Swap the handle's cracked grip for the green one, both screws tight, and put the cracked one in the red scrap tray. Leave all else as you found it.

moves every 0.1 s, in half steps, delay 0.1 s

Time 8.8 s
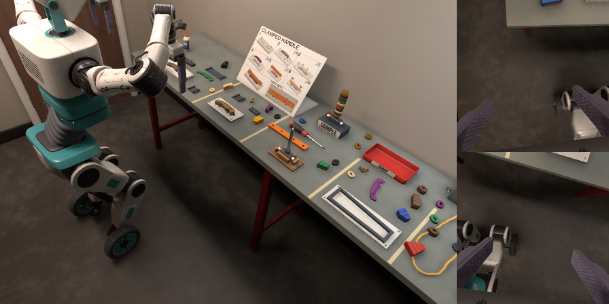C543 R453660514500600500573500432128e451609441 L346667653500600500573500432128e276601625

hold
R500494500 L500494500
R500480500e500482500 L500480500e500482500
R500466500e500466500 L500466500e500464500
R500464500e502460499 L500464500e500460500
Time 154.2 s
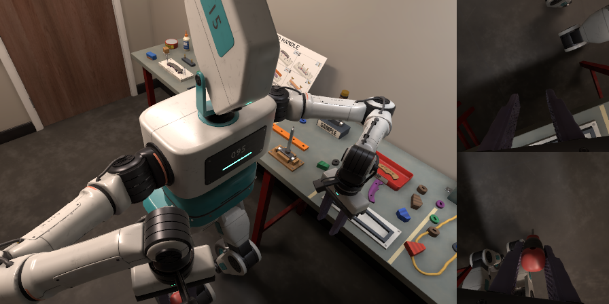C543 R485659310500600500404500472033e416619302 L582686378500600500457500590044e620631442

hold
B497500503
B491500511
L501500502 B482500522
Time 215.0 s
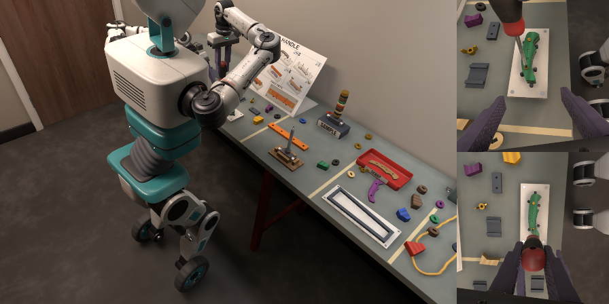C543 R502670562500600500407500464033e539609497 L488703571545582464437500422090e383646594

R501504502500610500500
R500504500500608500500
R502504499500608500500
R502504499500610500500
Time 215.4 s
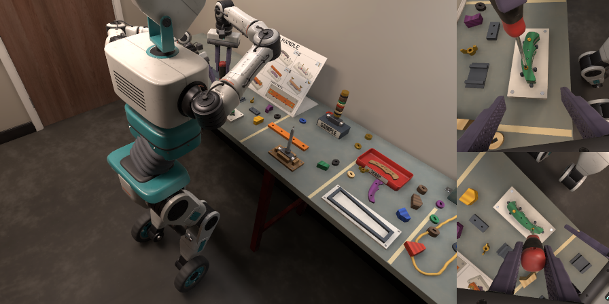C543 R503670562500600500410500544033e538606496 L488703571545582464437500422090e383646594

R502504499500610500500
R500504500500610500500e492478497
R500504500500608500500
R500504500500600500500
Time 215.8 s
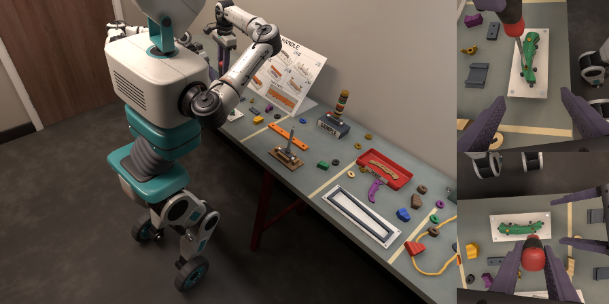C543 R503670562500600500462500593033e537603495 L488703571545582464437500422090e383646594

R500504500500582500500
R500502500
R500500500500502500500
R500494500500490500500
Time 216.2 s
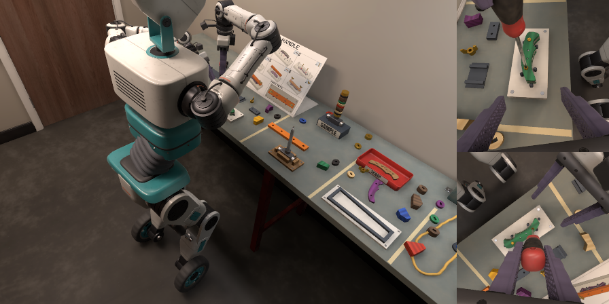C543 R503670562500600500506500600033e536600494 L488703571544582464437500422090e383646594

R500490500500490500500
R500490500500468500500
R498496501500440500500
R500500503500416500500
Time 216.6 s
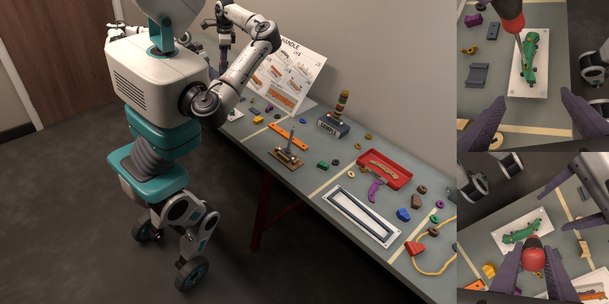C543 R503669562500600500479500598033e536601495 L488703571544582464437500422090e383646594

R500500503500398500500
R498500501500392500500
R497500500500392500500
R498500501501392502500
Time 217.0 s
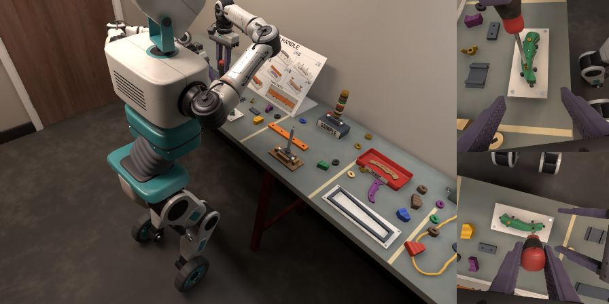C543 R503669562500600500415500553033e537605496 L488703571544582464437500422090e383646594

R498500501501392502500
R497500500500392500500
R497500500500392500500
R497500500500392500500
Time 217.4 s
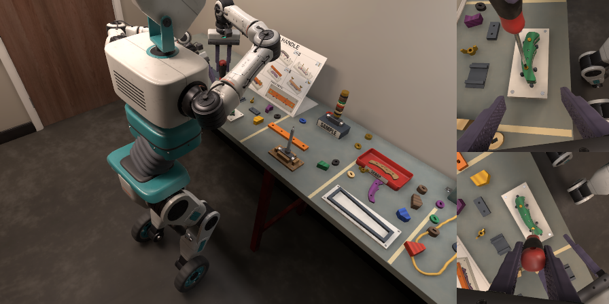C543 R502669562500600500401500484033e538607496 L488703571544582464437500422090e383646594

R500500500500392500500
R499500498500392500500
R499500498500392500500
R500498497500390500500
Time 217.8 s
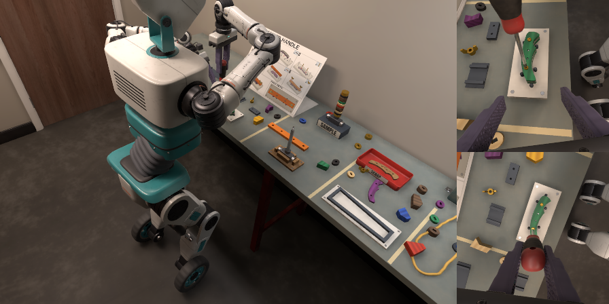C543 R502669562500600500454500411033e539611497 L488703571544582464437500422090e383646594

R500500497500390500500
R500500497500392500500
R500500497500392500500
R500498500500392500500
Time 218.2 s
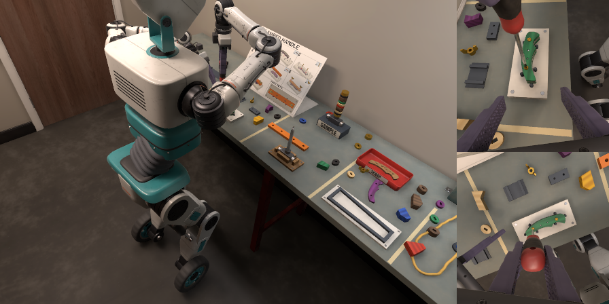C543 R502669562500600500525500403033e540613497 L488703571544582464437500422090e383646594

R500500500499392498500
R502500499499392498500
R502500499500394500500
R502500499500406500500
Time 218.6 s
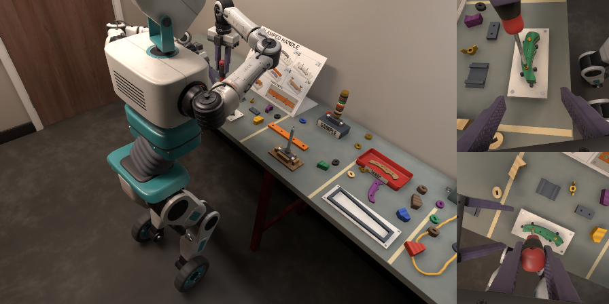C543 R502669561500600500592500462033e540615498 L488703571544582464437500422090e383646594

R502500499500424500500
R500500500500456500500
hold
hold
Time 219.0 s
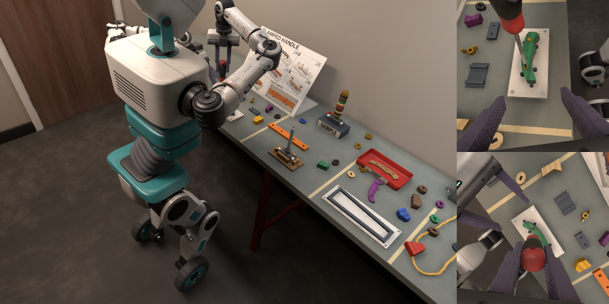C543 R502669561500600500600500497033e540616498 L488703571544582464437500422090e383646594

R500498500
hold
R500504500
R500508500
R500510500
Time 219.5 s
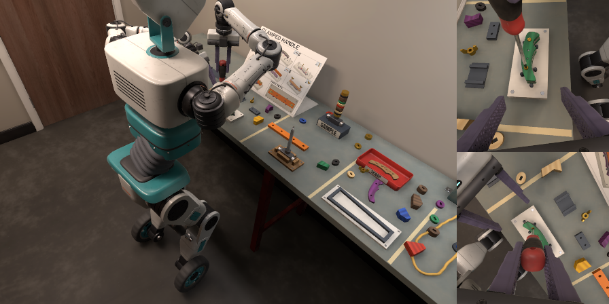C543 R502670561500600500600500497033e540617498 L488703571544582464437500422090e383646594

R500508500500504500500
R500504500500534500500
R500504500500570500500
R498504501500594500500
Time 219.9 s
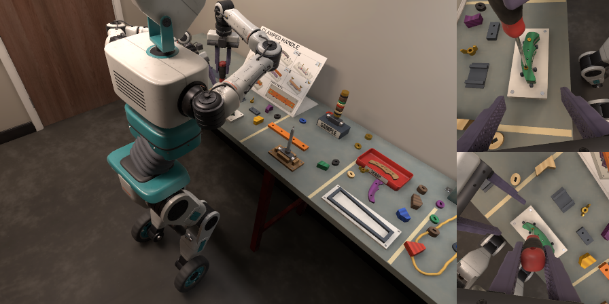C543 R502670561500600500596500471033e540617498 L488703571545582464437500422090e383646594

R498504501500604500500e499488498
R498504501500608500500
R498504501500610500500
R498504501500610500500
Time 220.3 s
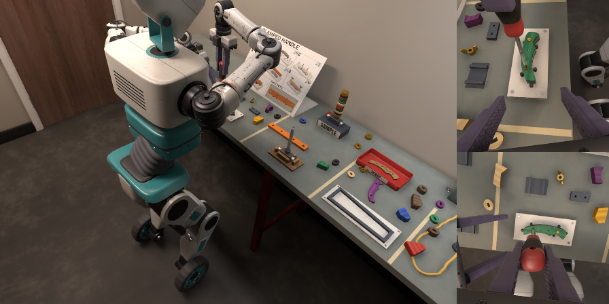C543 R502670561500600500545500411033e540614498 L488703571545582464437500422090e383646594

R500504503500610500500
R500504503500610500500
R501504502500610500500
R501504502500610500500
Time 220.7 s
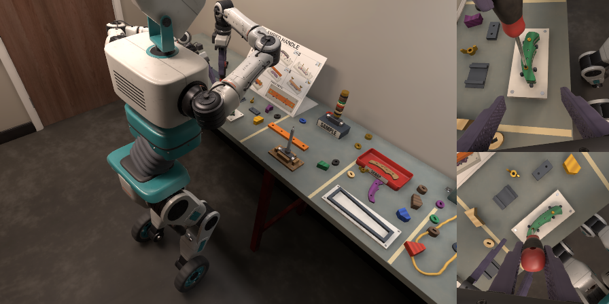C543 R502670562500600500474500403033e539613498 L488703571544582464437500422090e383646594

R501504502500610500500
R501504502500610500500
R501504502500610500500
R501504502500610500500
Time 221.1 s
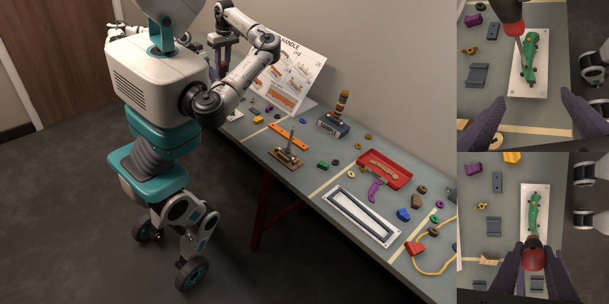C543 R502670562500600500407500463033e539610497 L488703571544582464437500422090e383646594

R503504500500610500500
R503504500500610500500
R502504499500610500500e496480495
R502504499500610500500
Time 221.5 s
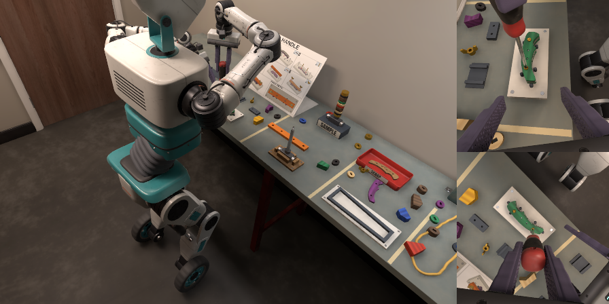C543 R503670562500600500410500544033e538607496 L488703571544582464437500422090e383646594

R500504500500610500500
R500504500500610500500
R500504500500608500500
R500504500500600500500
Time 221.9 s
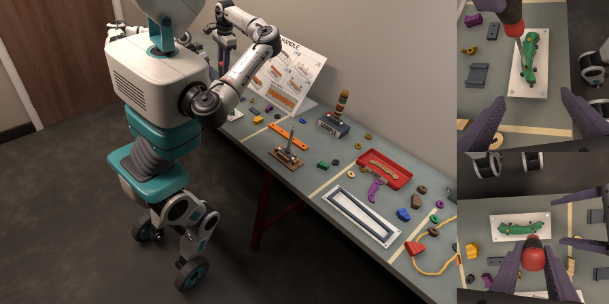C543 R503670562500600500462500592033e538604495 L488703571544582464437500422090e383646594

R500504500500584500500
R500502500500540500500
R500500500500500500500
R500494500
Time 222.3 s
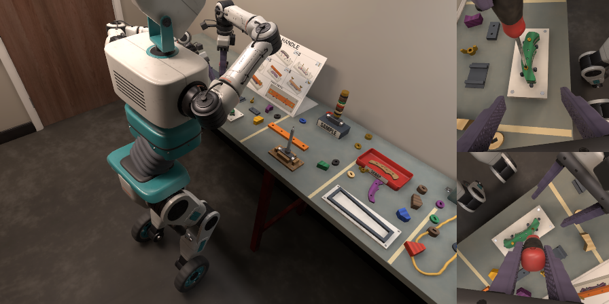C543 R503670562500600500506500600033e537601495 L488703571545582464437500422090e383646594

R500490500500492500500
R500490500500468500500
R498496501500438500500
R498500501500414500500
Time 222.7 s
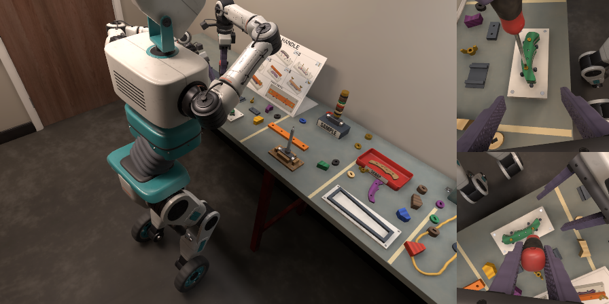C543 R503669562500600500479500598033e537602495 L488703571545582464437500422090e383646594

R500500503500400500500
R498500501500394500500
R498500501500392500500
R498500501500392500500
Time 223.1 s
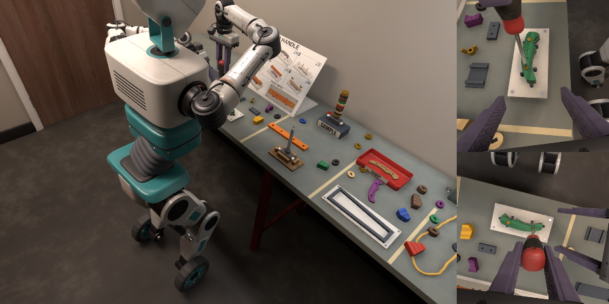C543 R503669562500600500422500562033e537605496 L488703571544582464437500422090e383646594

R498500501501392502500
R499500498501390502500
R499500498500390500500
R497500500500392500500
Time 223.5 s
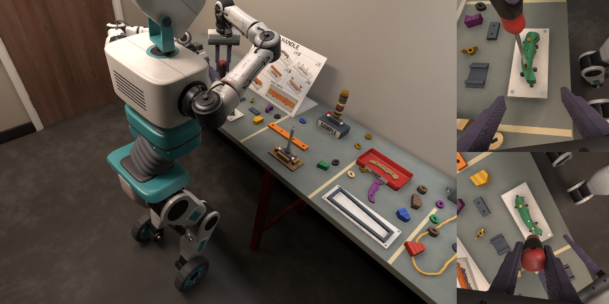C543 R502669562500600500404500473033e539609497 L488703571544582464437500422090e383646594

R497500500500392500500
R499500498500392500500
R499498498500392500500
R499500498500392500500
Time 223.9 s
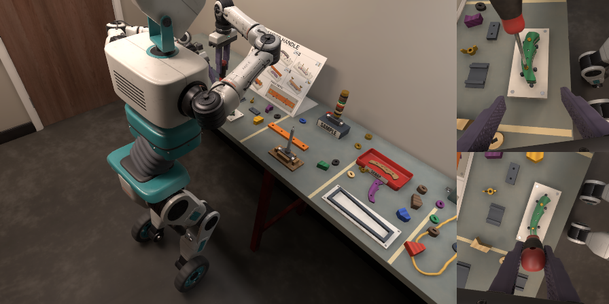C543 R502669562500600500445500416033e539611497 L488703571544582464437500422090e383646594

R500500497500392500500
R502500499500392500500
R502500499500392500500
R499500498499390498500
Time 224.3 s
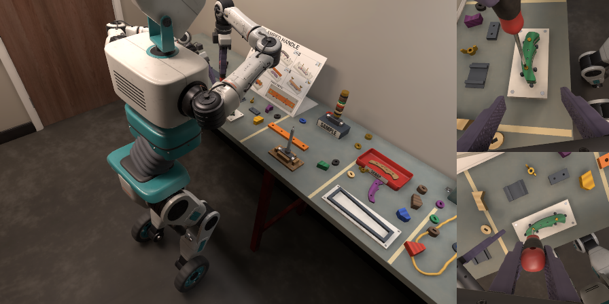C543 R502669562500600500525500403033e540614498 L488703571544582464437500422090e383646594

R500498497499390498500
R502498499500392500500
R502500499500394500500
R502500499500406500500
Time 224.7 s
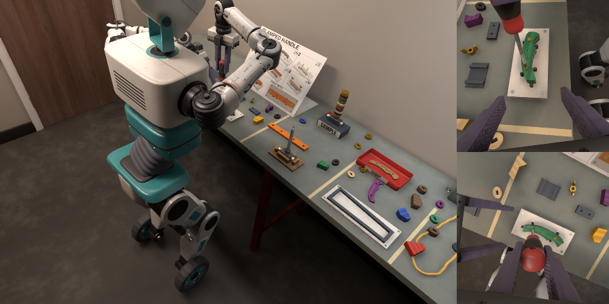C543 R502669561500600500588500453033e540615498 L488703571544582464437500422090e383646594

R500500500500426500500
R500500500500458500500
R500500500500486500500
hold
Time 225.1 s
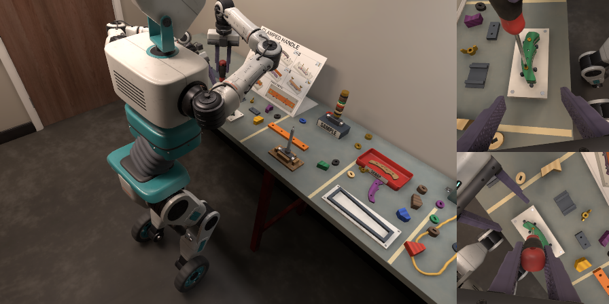C543 R502669561500600500600500497033e540617498 L488703571544582464437500422090e383646594

R500498500500500500500
R500500500
R500504500
R500508500
R500508500
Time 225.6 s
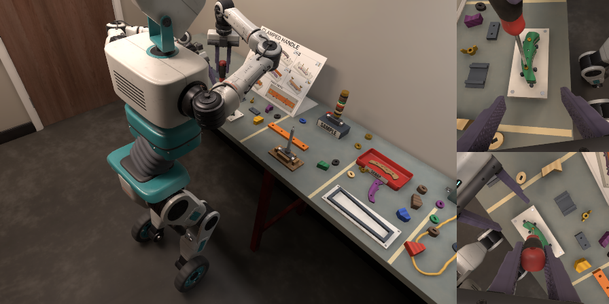C543 R502670561500600500600500497033e540617498 L488703571544582464437500422090e383646594

R500508500500506500500
R500506500500534500500
R500504500500568500500
R498504501500592500500
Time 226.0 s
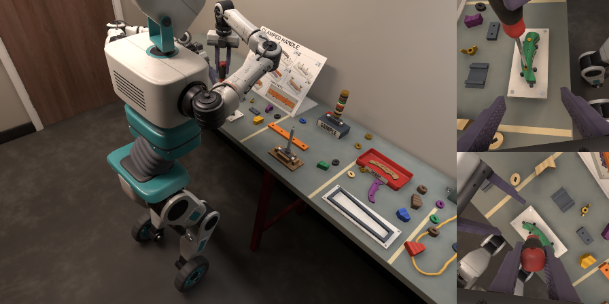C543 R502670561500600500598500479033e540617498 L488703571545582464437500422090e383646594

R498504501500606500500
R498504501500610500500
R498504501500610500500
R500504503500610500500e499484496
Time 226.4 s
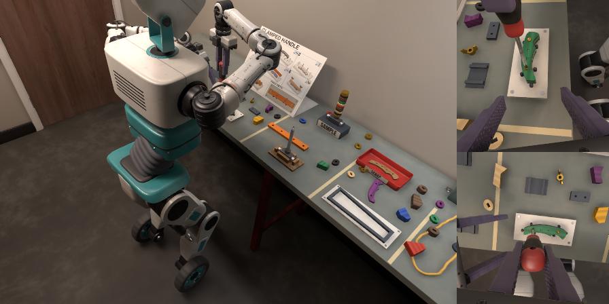C543 R502670561500600500545500411033e540615498 L488703571544582464437500422090e383646594

R500504503500610500500
R501504502500610500500
R501504502500610500500
R501504502500610500500
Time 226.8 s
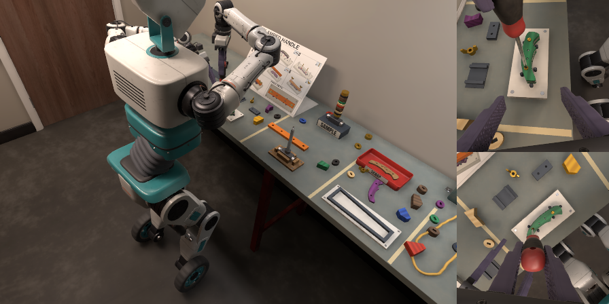C543 R502670562500600500464500407033e539612497 L488703571545582464437500422090e383646594

R501504502500608500500
R501504502500608500500
R501504502500610500500
R501504502500610500500
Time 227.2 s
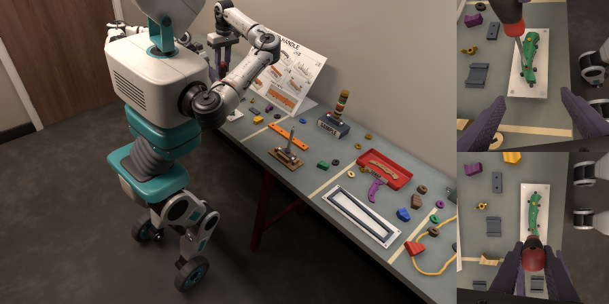C543 R502670562500600500407500463033e539610497 L488703571544582464437500422090e383646594

R503504500500610500500
R503504500500610500500
R502504499500610500500
R502504499500610500500
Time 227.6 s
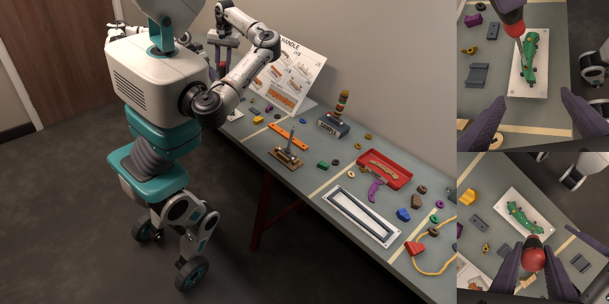C543 R503670562500600500410500544033e539607496 L488703571545582464437500422090e383646594

R502504499500610500500
R500504500500608500500
R500504500500606500500
R500504500500600500500
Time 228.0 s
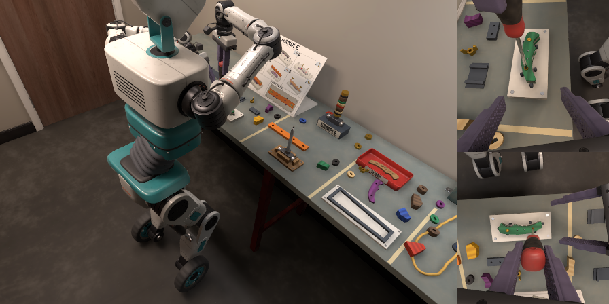C543 R503670562500600500462500592033e538605495 L488703571544582464437500422090e383646594

R500504500500584500500
R500502500500540500500
R500500500500500500500
R500494500500490500500
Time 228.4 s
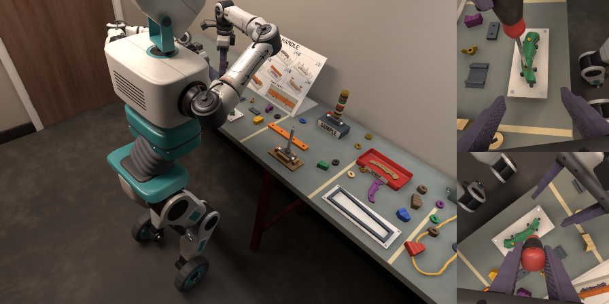C543 R503670562500600500505500600033e537602495 L488703571544582464437500422090e383646594

R500490500500490500500
R500490500500468500500
R498496501500440500500
R500500503500416500500
